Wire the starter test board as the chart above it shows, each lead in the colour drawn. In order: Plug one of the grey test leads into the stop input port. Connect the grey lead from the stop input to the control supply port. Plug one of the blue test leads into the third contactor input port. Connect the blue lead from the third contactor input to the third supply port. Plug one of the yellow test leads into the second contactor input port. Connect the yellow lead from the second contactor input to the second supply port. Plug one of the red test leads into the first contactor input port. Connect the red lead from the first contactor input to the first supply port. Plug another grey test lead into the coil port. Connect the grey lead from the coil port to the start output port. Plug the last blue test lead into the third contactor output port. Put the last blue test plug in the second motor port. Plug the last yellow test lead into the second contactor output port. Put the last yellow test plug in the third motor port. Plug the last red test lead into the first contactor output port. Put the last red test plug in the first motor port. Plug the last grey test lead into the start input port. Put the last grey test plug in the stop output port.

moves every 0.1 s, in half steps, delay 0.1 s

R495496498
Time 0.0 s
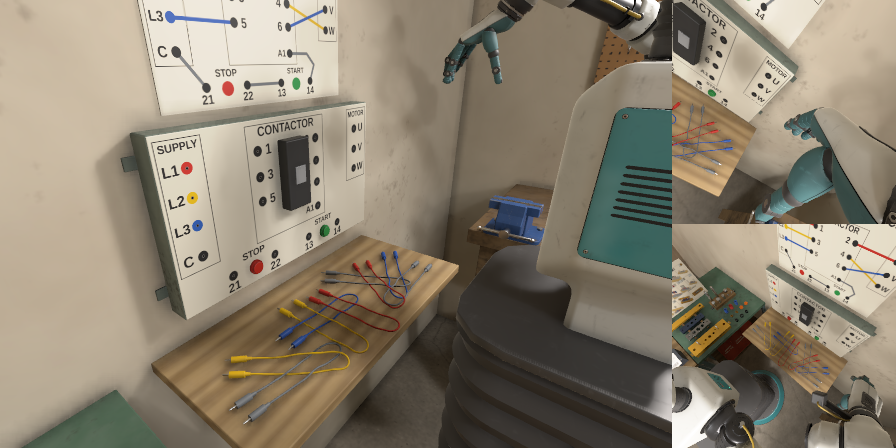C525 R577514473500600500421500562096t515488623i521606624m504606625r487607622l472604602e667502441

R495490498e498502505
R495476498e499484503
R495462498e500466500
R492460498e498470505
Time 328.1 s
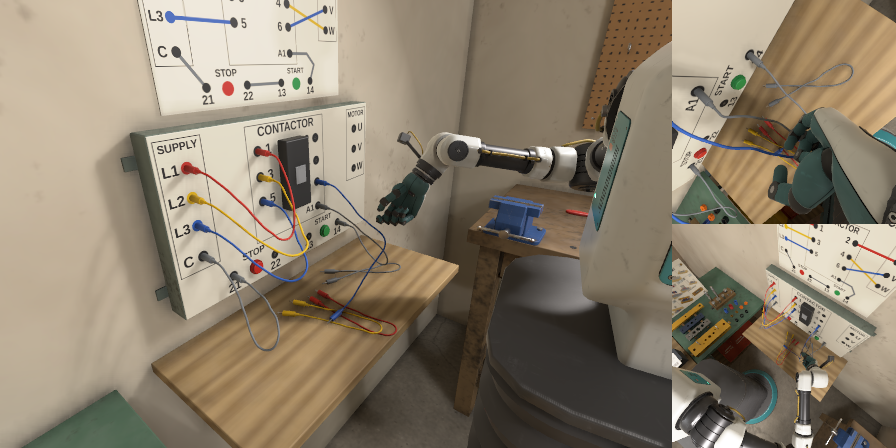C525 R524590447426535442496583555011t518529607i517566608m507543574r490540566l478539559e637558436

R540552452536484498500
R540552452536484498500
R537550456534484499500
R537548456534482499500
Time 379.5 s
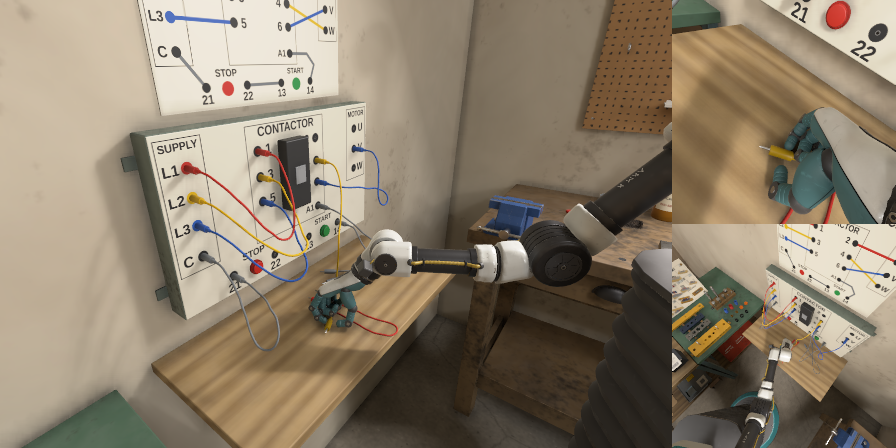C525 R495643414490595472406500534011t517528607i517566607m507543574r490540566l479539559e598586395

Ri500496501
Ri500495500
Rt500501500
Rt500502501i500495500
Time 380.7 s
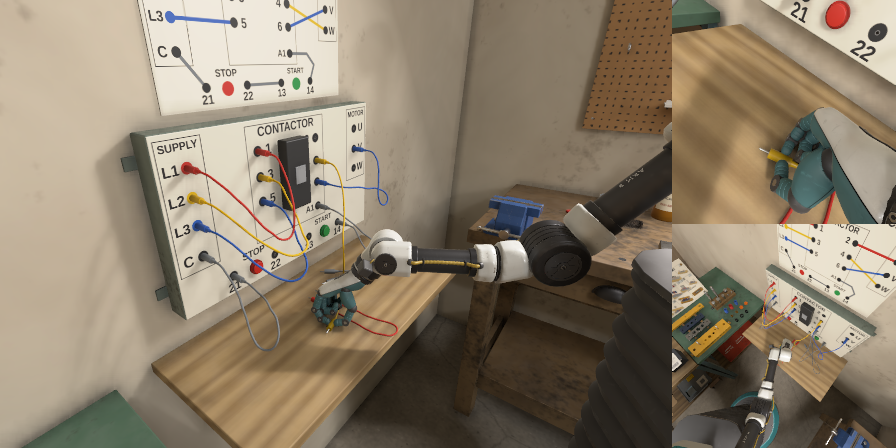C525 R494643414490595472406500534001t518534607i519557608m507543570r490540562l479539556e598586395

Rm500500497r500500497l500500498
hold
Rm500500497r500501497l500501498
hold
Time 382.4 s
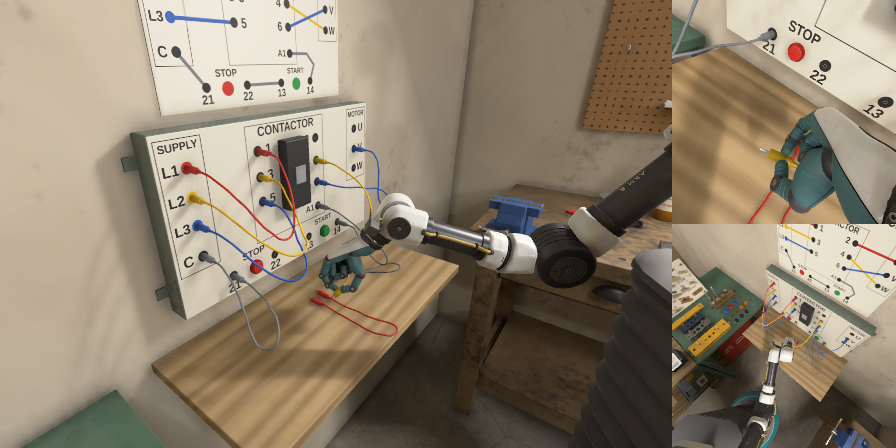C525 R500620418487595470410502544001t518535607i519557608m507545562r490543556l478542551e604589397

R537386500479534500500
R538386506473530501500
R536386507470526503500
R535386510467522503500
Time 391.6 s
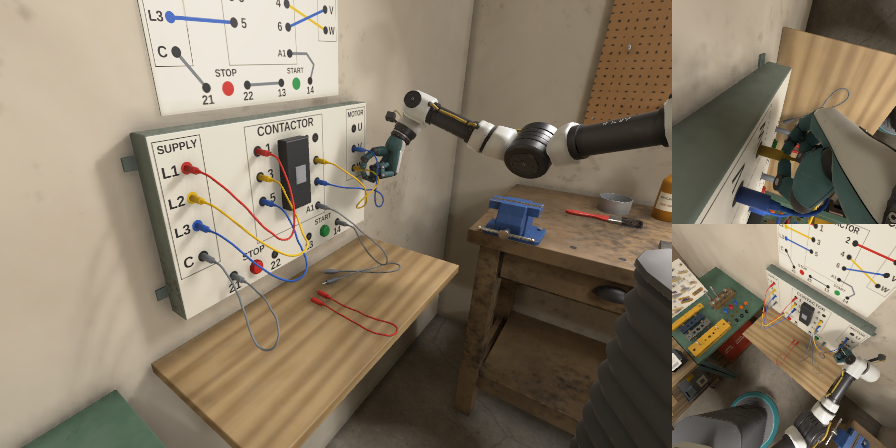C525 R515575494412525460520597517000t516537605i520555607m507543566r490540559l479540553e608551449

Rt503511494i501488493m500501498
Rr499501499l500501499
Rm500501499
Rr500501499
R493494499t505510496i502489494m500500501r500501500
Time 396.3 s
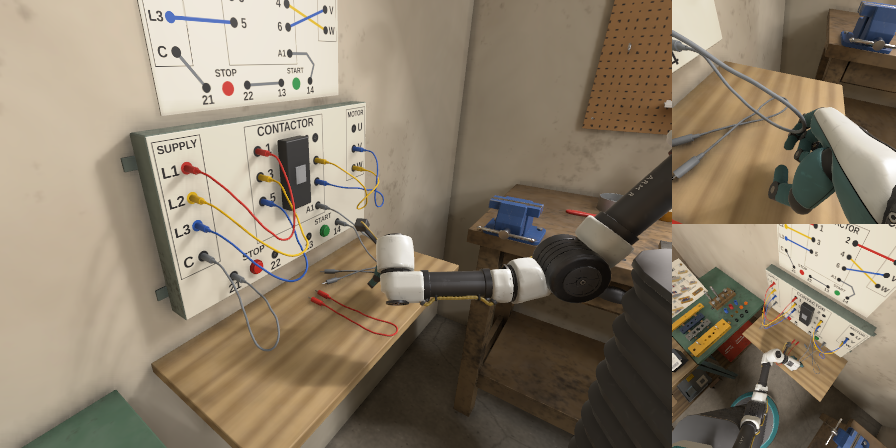C525 R524632444463586534568501574011t517529606i518566607m506544574r490540566l479539559e602589387

B506502500
R501496497 B515507500
B525512500
B533516500
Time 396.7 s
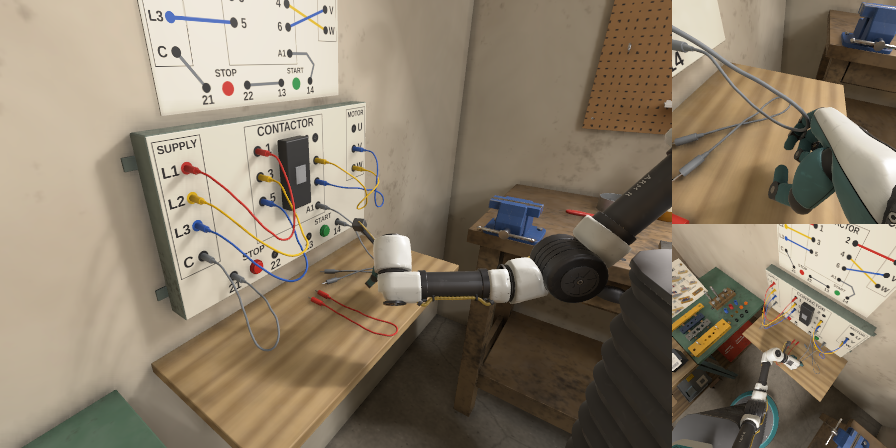C525 R521632444463586534568500574011t517529606i518566607m506544574r490540566l479539559e599589386

B540518499
B543520499
B544520499
B541519500
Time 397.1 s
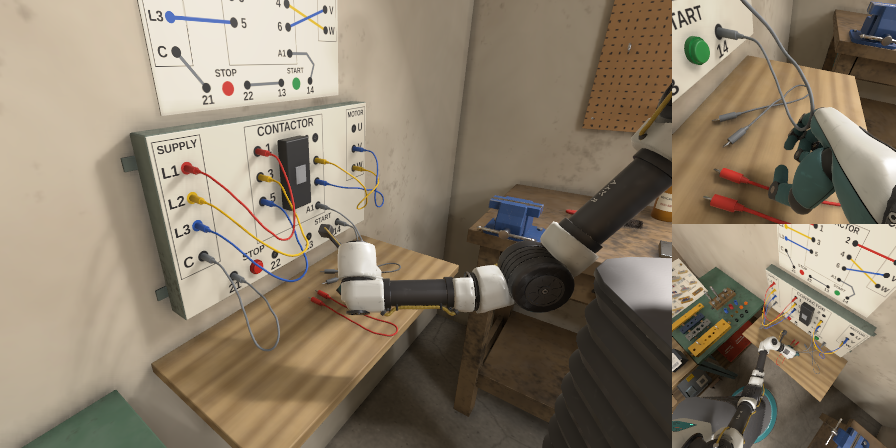C525 R503632437463586534568500573011t517529606i518566607m506544574r490540566l479539559e582589381

B536517500
B529514500
B520509499
B510504500
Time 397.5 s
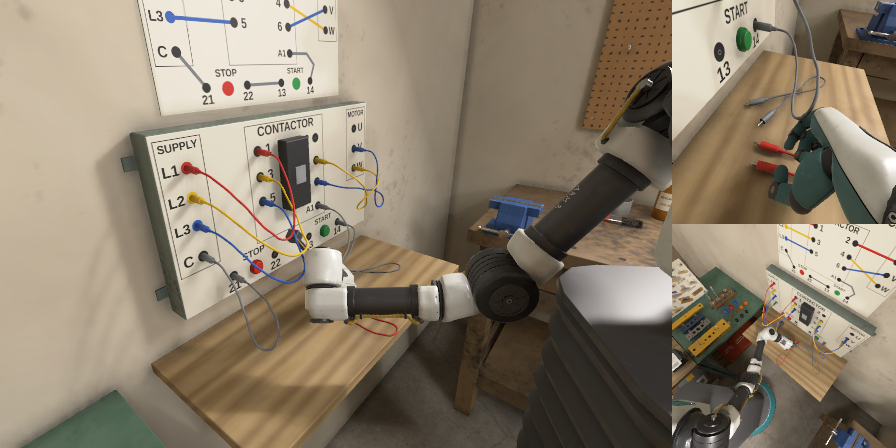C525 R488633432463586534568499573011t517529606i518566607m506544574r490540566l479539559e567590376

hold
hold
hold
hold
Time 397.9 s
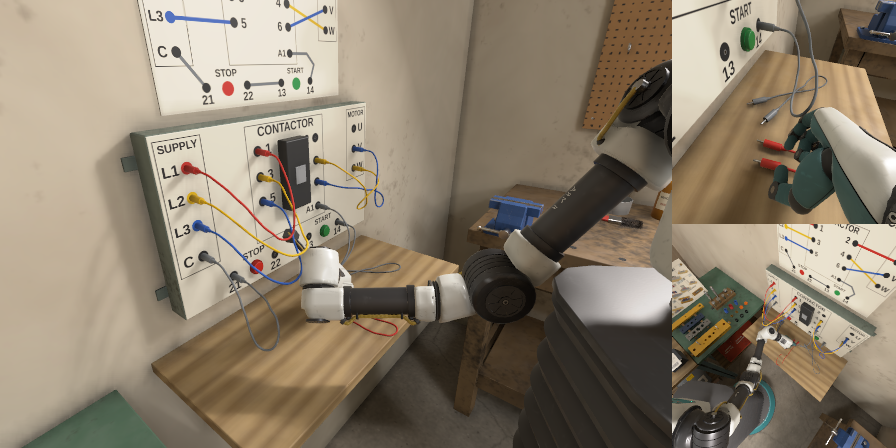C525 R488632433463586534568500573011t517529606i518566607m506544574r490540566l479539559e565590375

hold
R499498498
hold
R504496500
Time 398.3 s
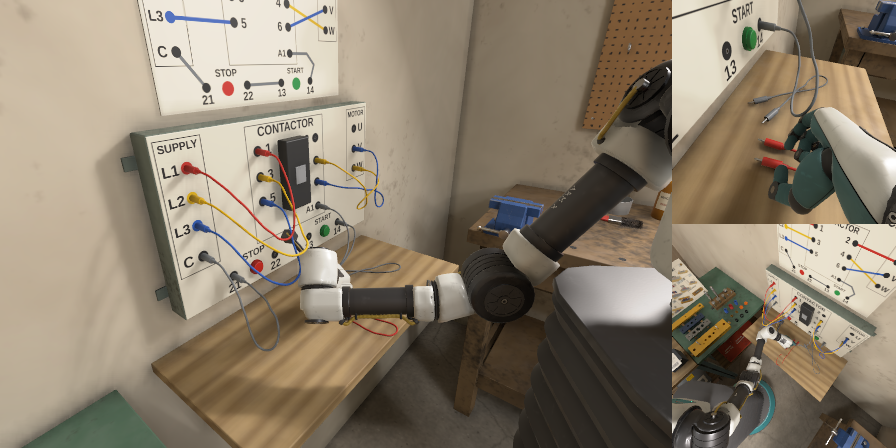C525 R487632432463586534568500573011t517529606i518566607m506544574r490540566l479539559e564589375

hold
hold
R493496492
R487496489
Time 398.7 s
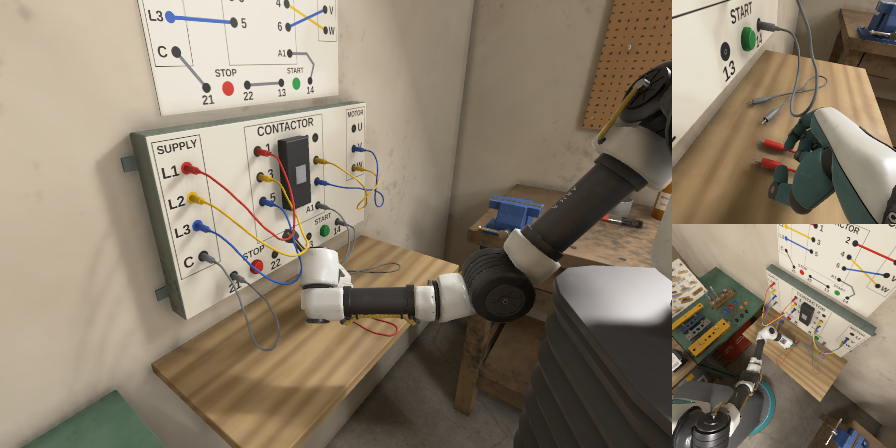C525 R487632432463586534568500573011t517529606i518566607m506544574r490540566l479539559e564589375

R488496491
hold
hold
hold
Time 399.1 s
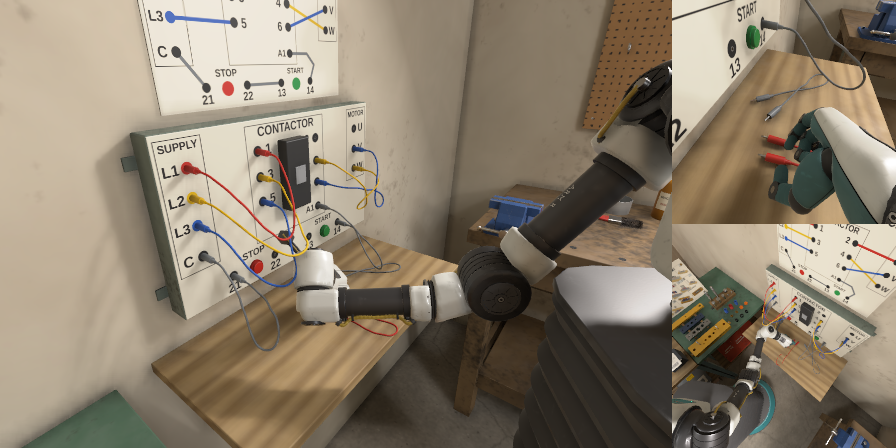C525 R485632431463586534568500573011t517529606i518566607m506544574r490540566l479539559e562588374

hold
hold
hold
hold
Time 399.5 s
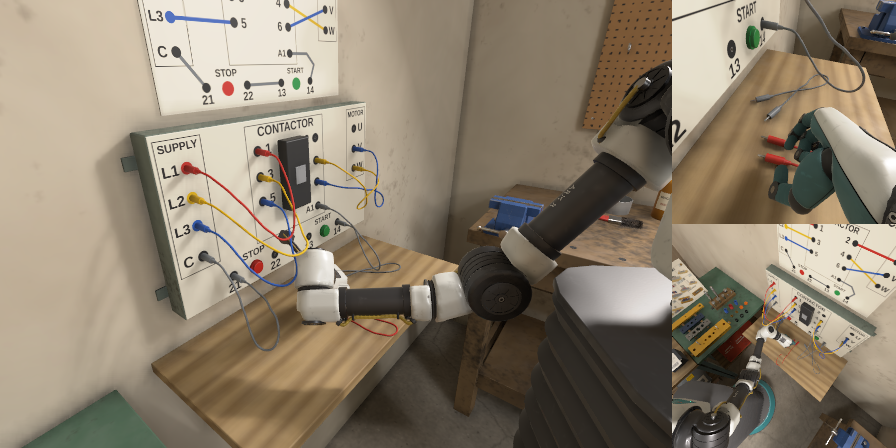C525 R485632431463586534568500573011t517529606i518566607m506544574r490540566l479539559e562588374

hold
hold
hold
hold
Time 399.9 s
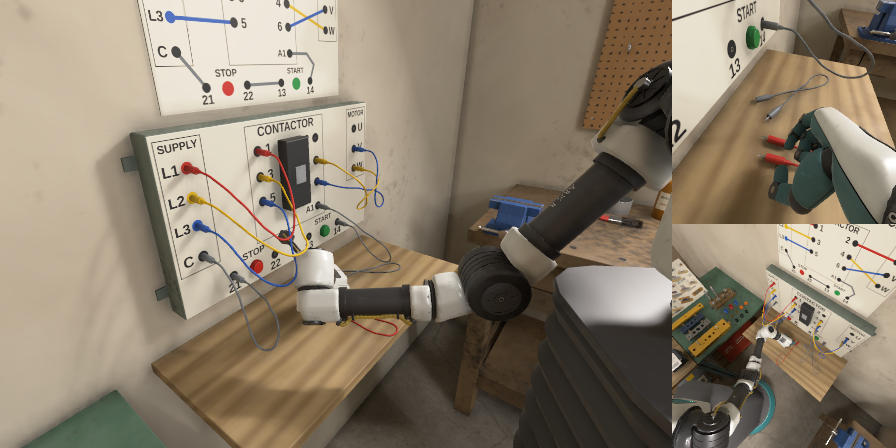C525 R485632431463586534568500573011t517529606i518566607m506544574r490540566l479539559e562588374

hold
hold
hold
hold
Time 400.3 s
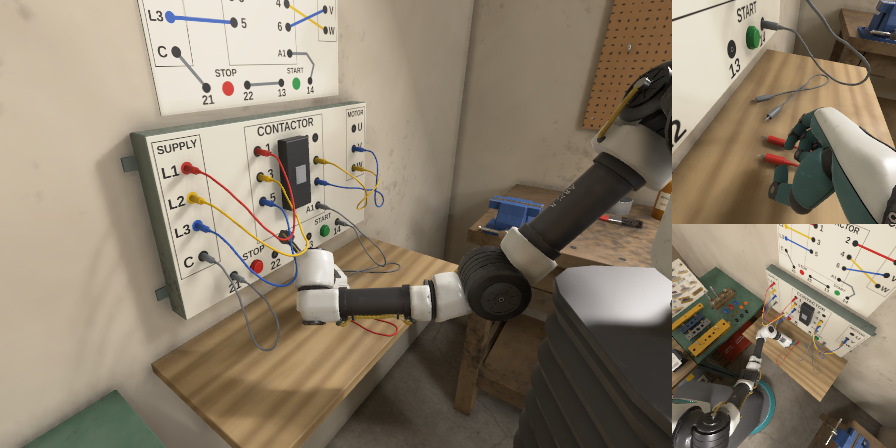C525 R485632431463586534568500573011t517529606i518566607m506544574r490540566l479539559e562588374

hold
hold
hold
hold
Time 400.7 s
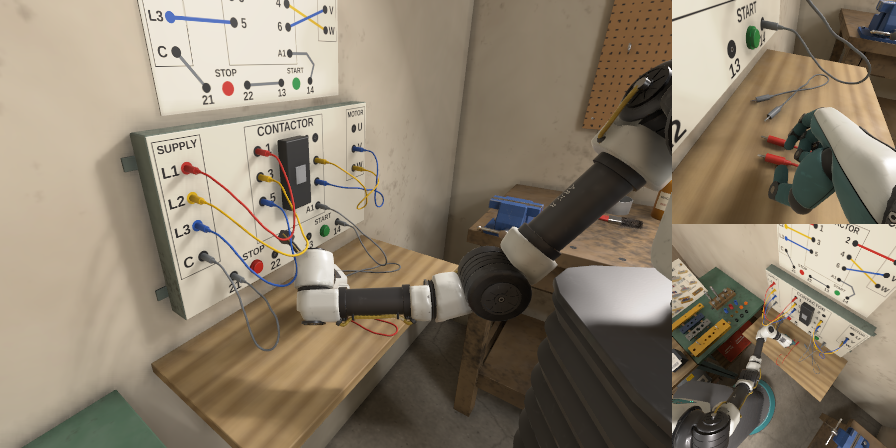C525 R485632431463586534568500573011t517529606i518566607m506544574r490540566l479539559e562588374

hold
R503514505498496501500
R503530510498490501500
R506542515499488498500
R503538510500488500500
R497524499500492500500
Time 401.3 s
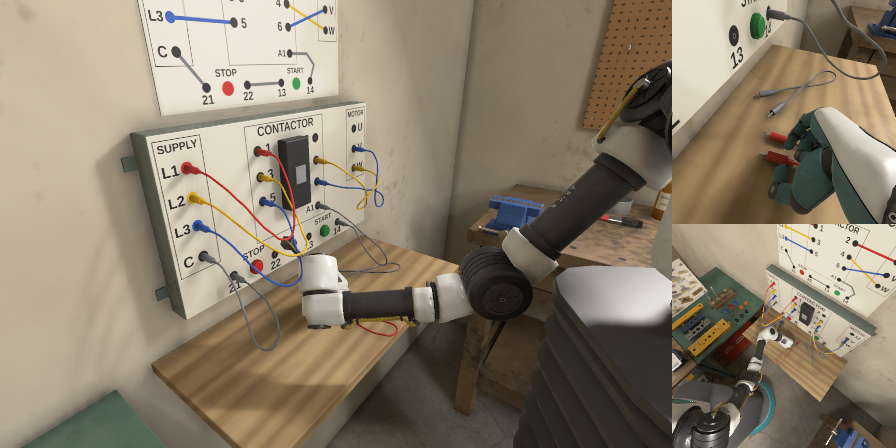C525 R485638433462587532564500577011t517529606i518566607m506544574r490540566l479539559e564589376

R492508486
R489500481
R492504482
R493508483
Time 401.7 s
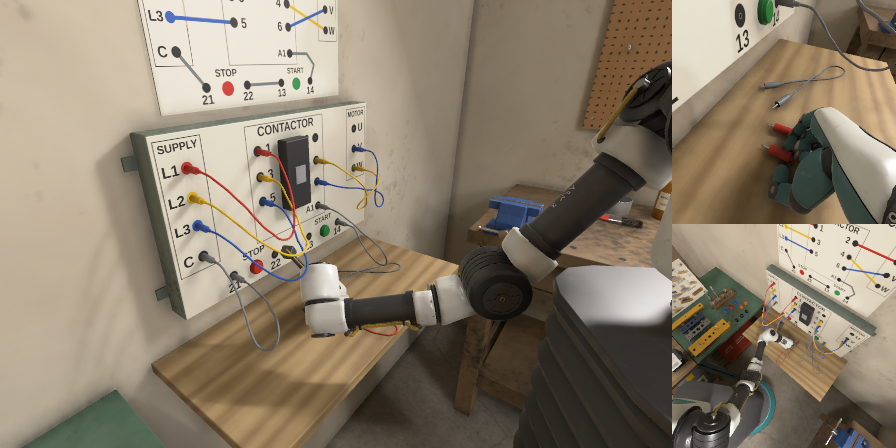C525 R484642432461587530561500579011t517529606i518566607m506544574r490540566l479539559e563589375

R497508486
R499504489
R500500496
Rt500499501
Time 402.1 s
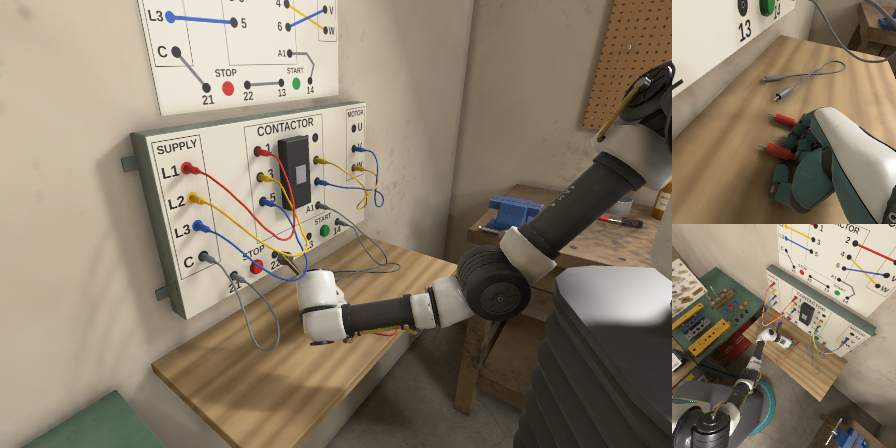C525 R483643430461587530561500579011t517529606i518566607m506544574r490540566l479539559e562588374

Rt500504501i500496501
hold
Ri500495500
Rt500502500i501495500
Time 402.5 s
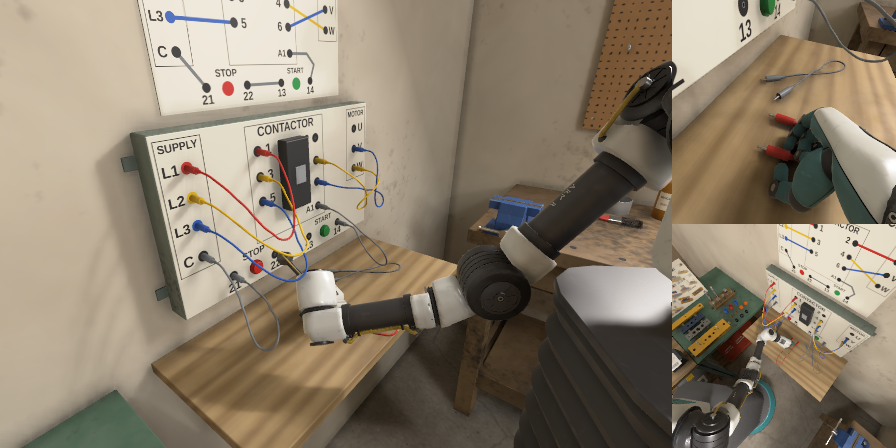C525 R483643430460587530561500579007t518532606i518563608m506544574r490540566l479539559e562588374

Rt500502500i501495500
Ri501495500
Rt500500499i500497499
Rt500507496i501492495m500500497r500500498l500500498
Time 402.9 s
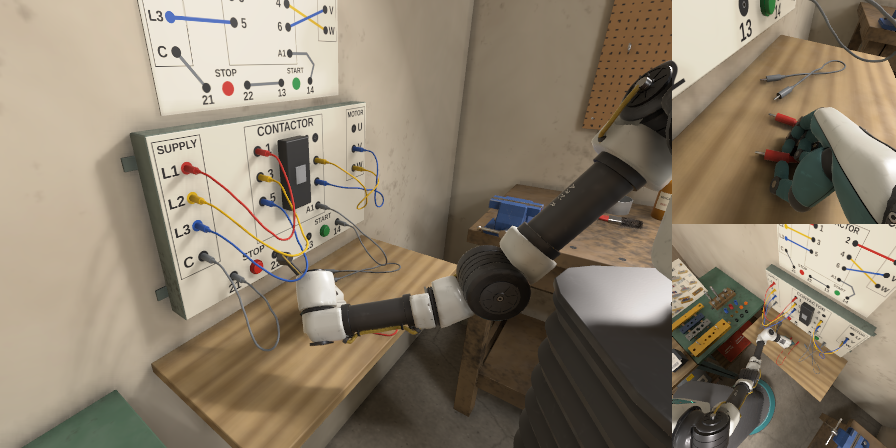C525 R482643429460587530561500579002t518534607i519559608m506544574r490540566l479539559e562588374

Rt501514493i502487492r500500497
Rt502515492i503486492m500500497r500500497l501500497
Rt501515492m500500497r500500497
Rm500500497r500500497l501501498
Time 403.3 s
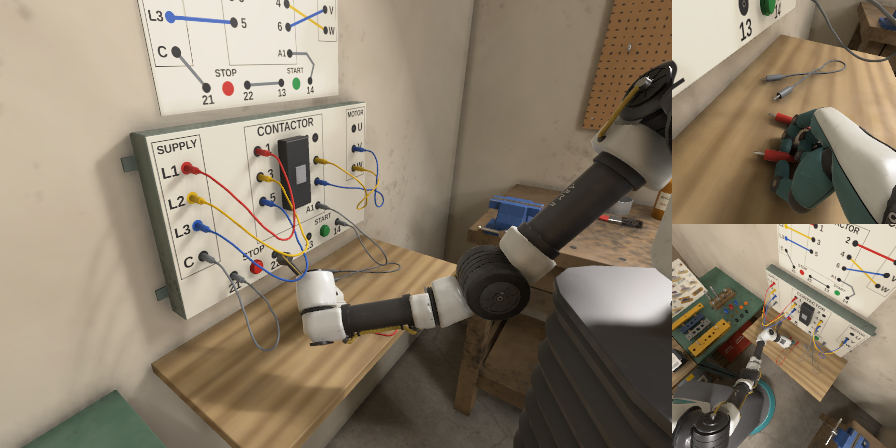C525 R482643430461587530561500579001t518534606i522557607m506544571r490540563l479539557e562588374

Rm500500497r500500497l501501498
Rm500500497r500500497l500500498
Rm500500497l500500498
Rm500500497r500501497l500500498
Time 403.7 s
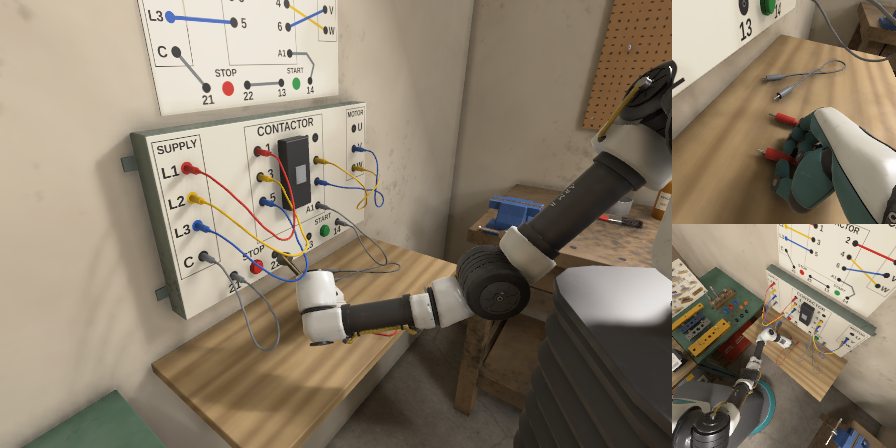C525 R482644430461587530561500579000t518535606i519557607m506544567r490540560l479540554e562588374

R509494495
R516488488m500501498l500501498
R522480483t501512493i502488493m500501498r499501499
R523472480t501508496i502492496r499501499
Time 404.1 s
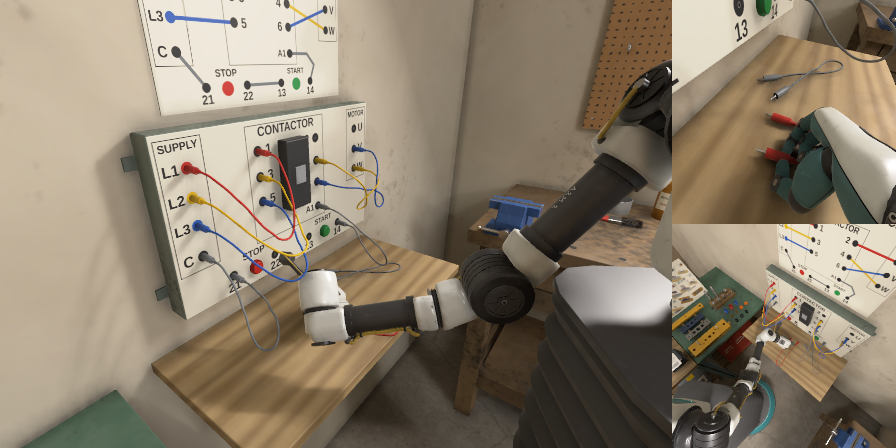C525 R484643428461587530561500579000t518535606i519557607m506544564r490541557l479541552e563589373

R521466481t501506497i500493497l500501499
R521458484r500501499
R515448489r500502499
R506442494
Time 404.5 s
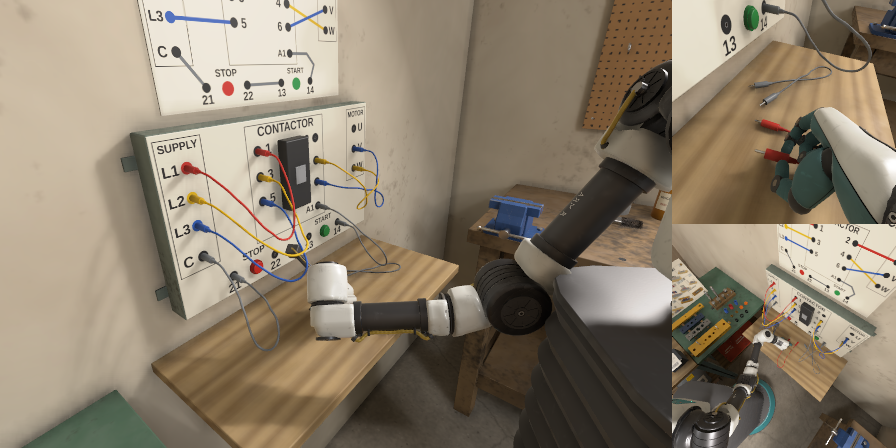C525 R488636425460587530561501579001t518534606i519557608m506545563r490542556l478542551e569592371

R508442509
R518448531
R530448545499498503500
R534442543498492508500
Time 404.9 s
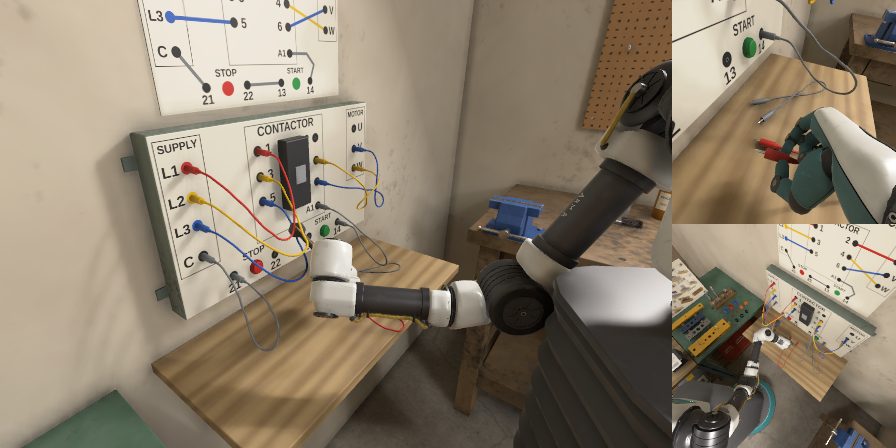C525 R491626429460587530561501579001t518534606i519557608m506545563r490543556l478542550e570593372

R527426528493484513500
R516408507490476519500
R505394493488472523500
R503386489486470524500
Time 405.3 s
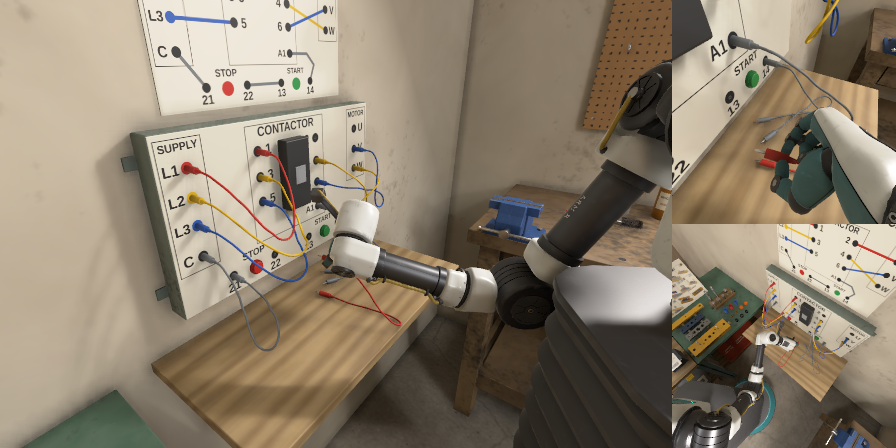C525 R495610433448583520550511586001t518534606i519557608m506545563r490543556l478542550e578596378

R501384490486472524500
R501384490485472522500
R499388489482472522500
R496386489479472519500t501507496i501493496
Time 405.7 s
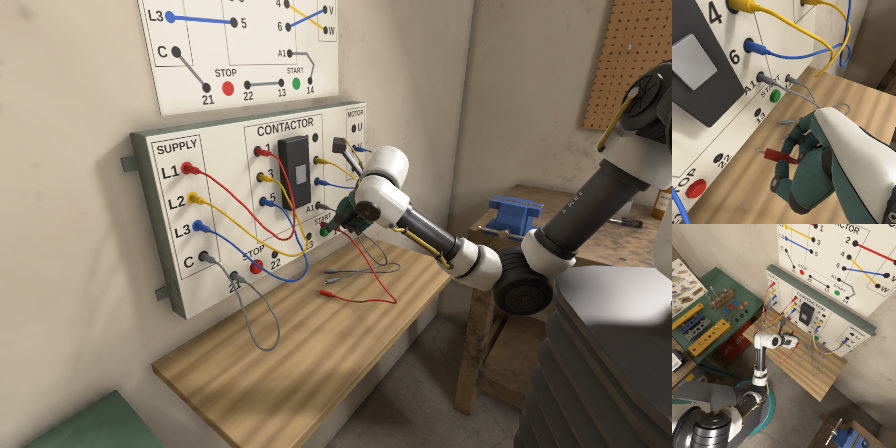C525 R494588431433575500530527592001t518534606i519557608m506545563r490543556l478542550e580596387

R491390489478472517500
R490392490477472516500t501509495i501491495
R486396492473472513500t501511495i502490495
R484396493472472511500t501512494i502489494
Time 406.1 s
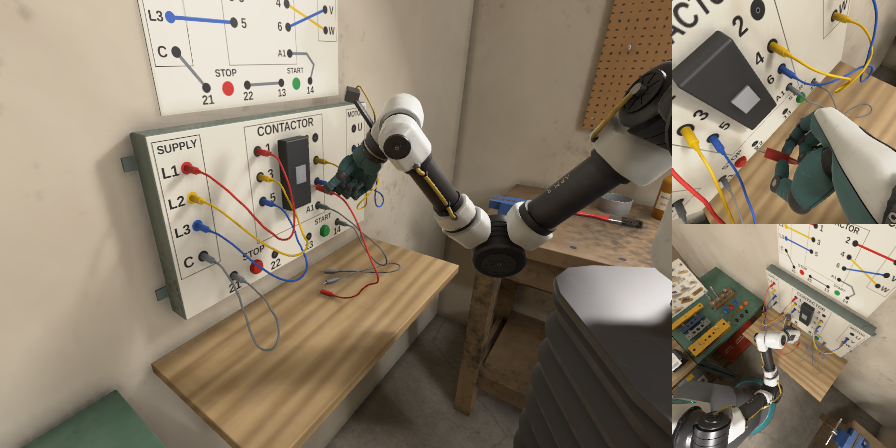C525 R493568428427565479510541591001t518534606i519557607m506545563r490543556l478542550e577588406

R484394495472472511500t501513493i502488493
R484392500471474510500t501515492i502486491
R486388503471474510500
R485386506470474512500t502515492i501486491
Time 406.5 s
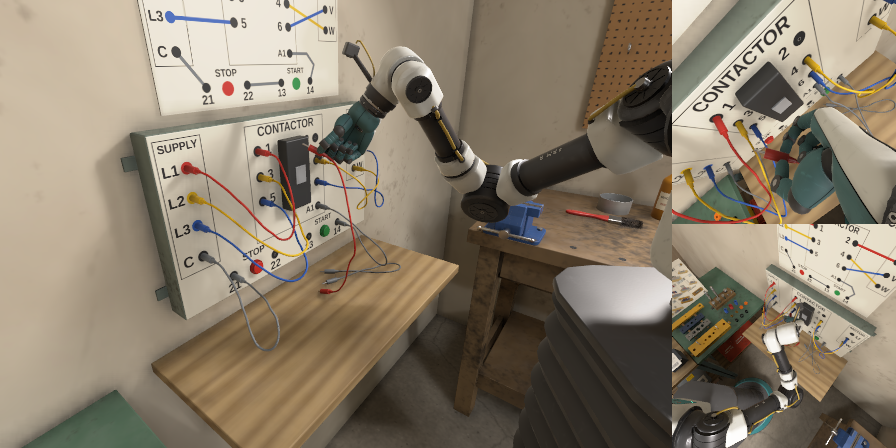C525 R489545427430552451488559580001t518535606i521556608m506545563r490543556l478542550e579569429

R487406505477478513500
R492446502
hold
R499496498498500501500t501510494i502490494
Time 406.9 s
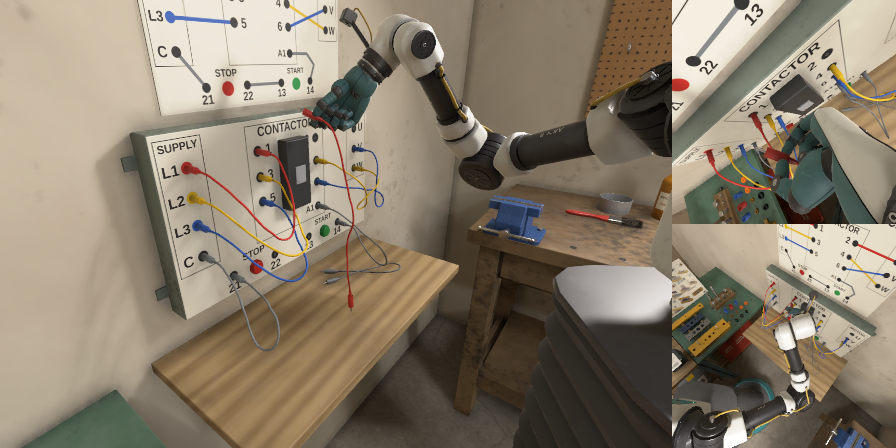C525 R488530427434542437475567570001t518535606i519556607m506545563r490543556l478542550e580554440

Rt501506497i501494497
hold
hold
hold
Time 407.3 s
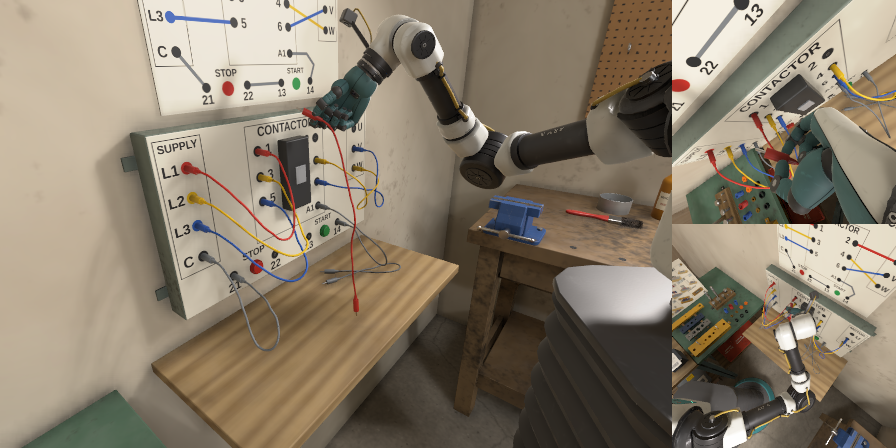C525 R488530427434541437474567570001t518534606i519556608m506545563r490543556l478542550e581554440

R498496497
R497498495
hold
R500496496
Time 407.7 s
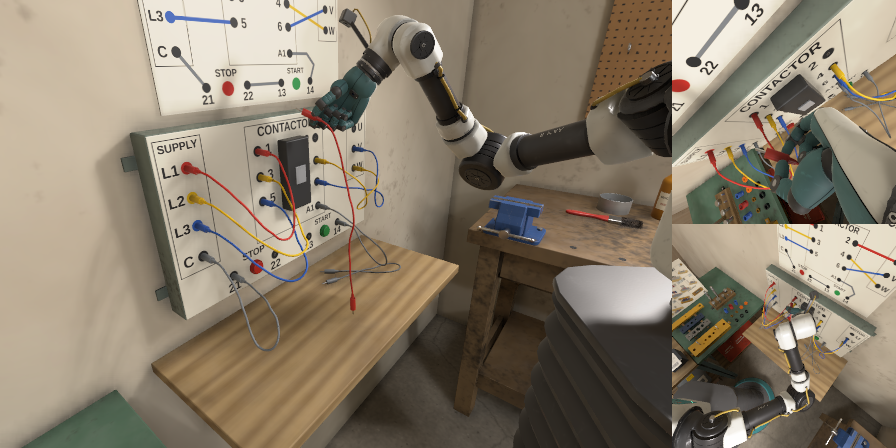C525 R487530427434541437475567570001t518534606i519556608m506545563r490543556l478542550e580554440

hold
hold
hold
hold
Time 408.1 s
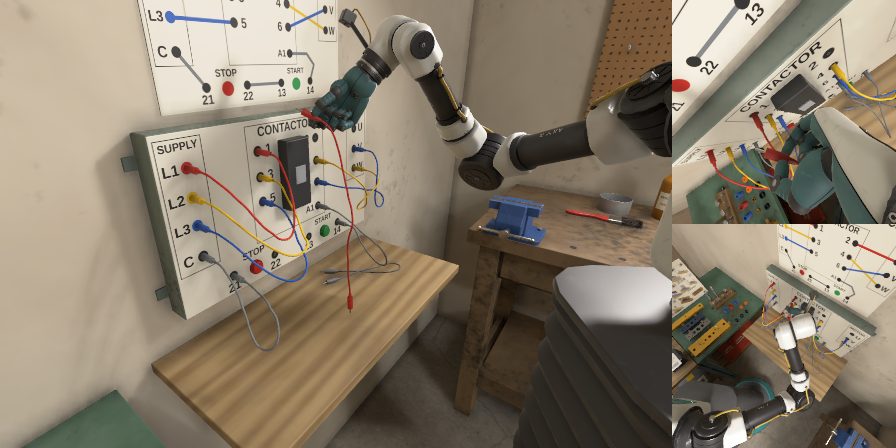C525 R487530427434541437475567570001t518534606i519556608m506545563r490543556l478542550e580555440

hold
B498499498
B490497488
B479493473
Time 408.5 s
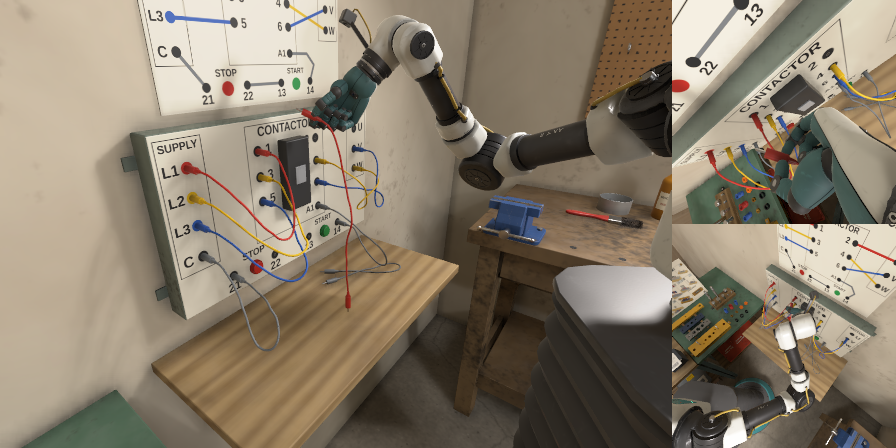C525 R488531428434541437475567570001t518534606i519556608m506545563r490543556l478542550e580555440

B469491461
B465490457
B470491464
B482494478
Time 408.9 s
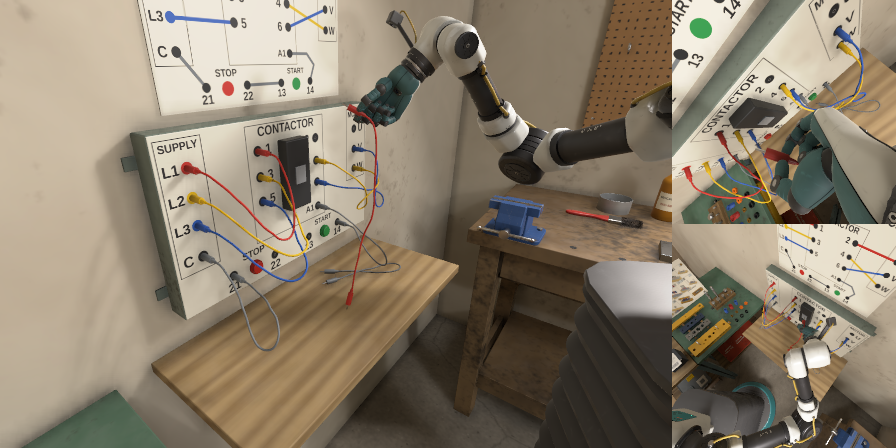C525 R514530443427541445482567572001t518534606i519556608m506545563r490543556l478542550e605553445

hold
Rt501507497i502493496
hold
Ri501494496
